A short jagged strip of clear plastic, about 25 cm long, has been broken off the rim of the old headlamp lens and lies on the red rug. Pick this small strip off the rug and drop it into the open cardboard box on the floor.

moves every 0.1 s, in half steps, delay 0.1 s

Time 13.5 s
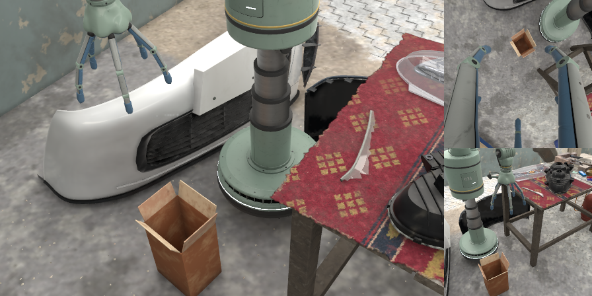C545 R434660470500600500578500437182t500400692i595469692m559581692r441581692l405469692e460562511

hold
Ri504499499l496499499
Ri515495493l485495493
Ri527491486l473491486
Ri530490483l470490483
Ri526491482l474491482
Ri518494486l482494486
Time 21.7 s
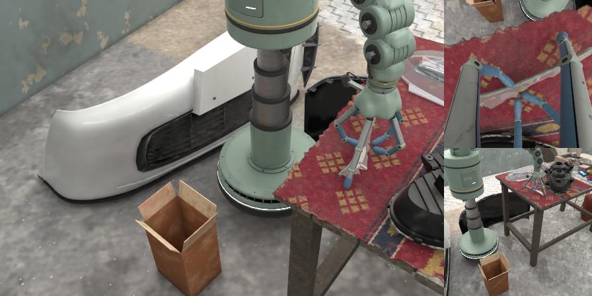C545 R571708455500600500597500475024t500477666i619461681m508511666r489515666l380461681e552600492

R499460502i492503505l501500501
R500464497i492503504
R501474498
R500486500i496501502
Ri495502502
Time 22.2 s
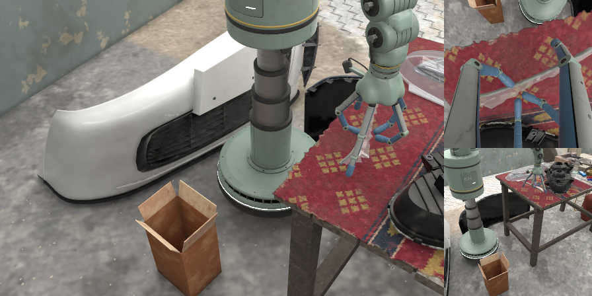C545 R571700455500600500597500475024t500477666i608465687m508511666r489515666l383462683e552591493

hold
hold
hold
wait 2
Re492510504
hold
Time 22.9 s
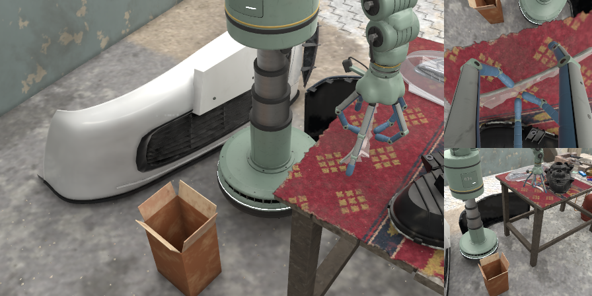C545 R571699455500600500597500475024t500477666i603467689m508511666r489515666l383462683e552591493

Re484514501
R488498506500502500500
R470494511500504500500
R453486518500506500500
R439484520501510498500e468450507
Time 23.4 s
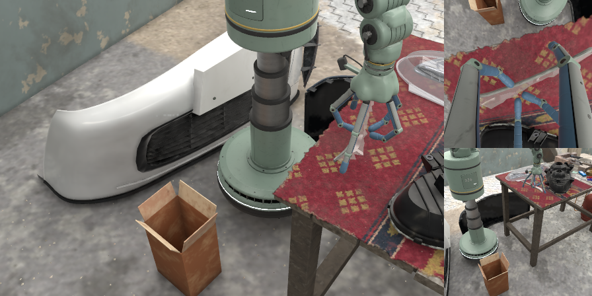C545 R567699456500600499596500473024t500477666i603467689m508511666r489515666l384462683e548591494

R416486531503512500500e461446509
R405484533502516501500e461446514
R397488537502518501500
R397488537502518501500
R396492538502520501500
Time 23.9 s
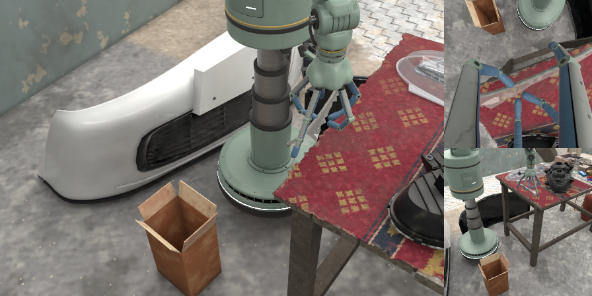C545 R543695464501600499592499460024t500477666i603467689m508511666r489515666l384462683e538577498

R397494537500520503500
R397498539502520504500
R397500537503522502500
R396504538503522502500
R396506538499522504500
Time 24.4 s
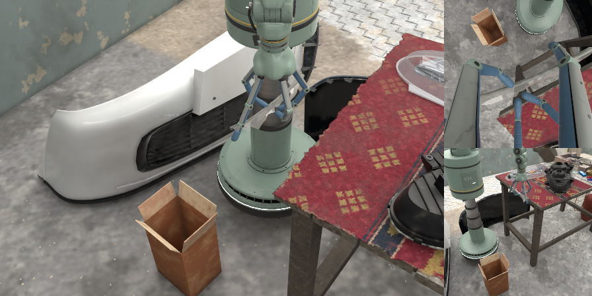C545 R518694473501600499583499444024t500477666i603467689m508511666r489515666l384462683e521570500

R397508537495524506500
R399512541497526508500
R398514535493526510500
R399518538492526511500
R399522538491526516500
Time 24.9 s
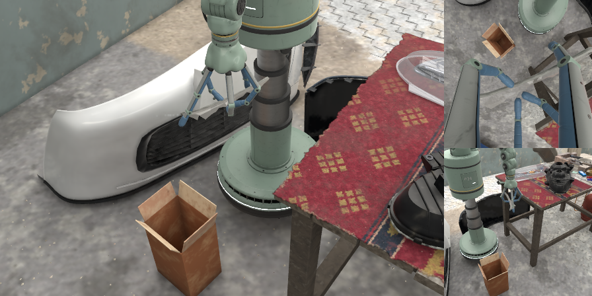C545 R487698485496600495567499426024t500477666i603467689m508511666r489515666l384462683e501569504

R399524533490528517500
R405530535490530520500
R408536535489530522500
R420538529489526522500
R434538524492522521500
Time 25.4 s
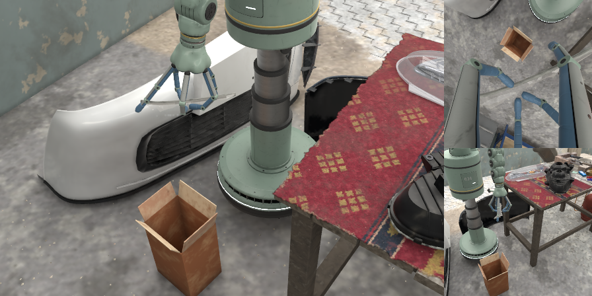C545 R463704493481598490547500412024t500477666i603467689m508511666r489515666l384462683e489577509

R444536519493520520500
R462530512494516515500e523548512
R475526507493512513500e513538507
R480524508496510512500e501532498
R480524508497508510500e491532496
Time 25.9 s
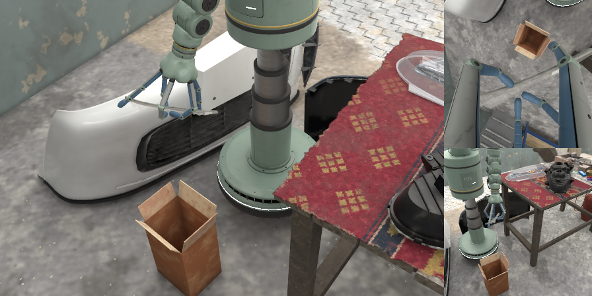C545 R447713498465593488531500405023t500477666i603467689m508511666r489515665l384462683e491589512

R483524507497508510500e490532493
R475532507494510515500e490544493
R469560512494510523500e488584496
R463586513493508530500e490616503
R474600508491504533500e496642505
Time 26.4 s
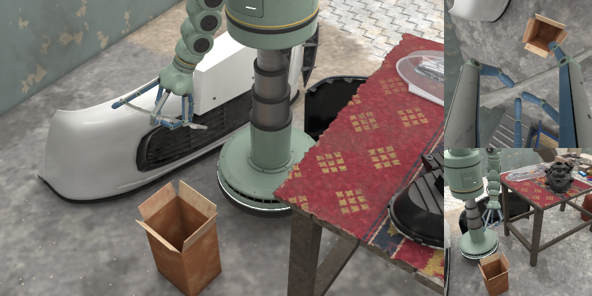C545 R439724502451586489523501403023t500477666i603467689m508511666r489515665l384462683e487601510

R488600506491502530500e507644507
R498586503492500524500e513626509
R499566502494498518500e515598516
R503548500495498511500
R504530498
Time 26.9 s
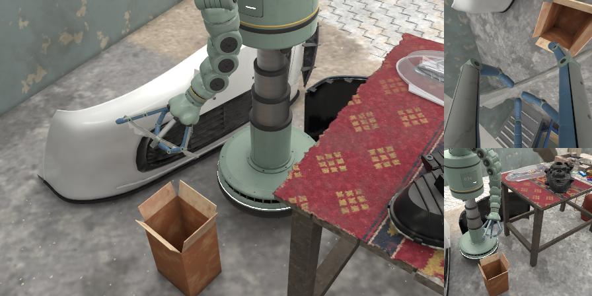C545 R434745503433573487521502402023t500477666i603467689m508511666r489515665l384462683e487634512

R504514495496498502500
hold
hold
hold
hold
hold
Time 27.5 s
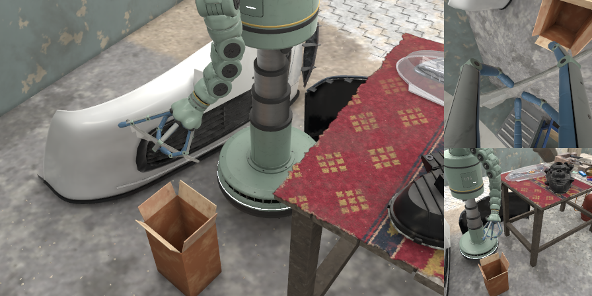C545 R435748503432572485522500402023t500477666i603467689m508511666r489515665l384462683e488639514

R500504500e500504500
R500512500e500512500
R500522500e500522500
R500532500e499532502
R500542500e499542502
R500550500e499550502
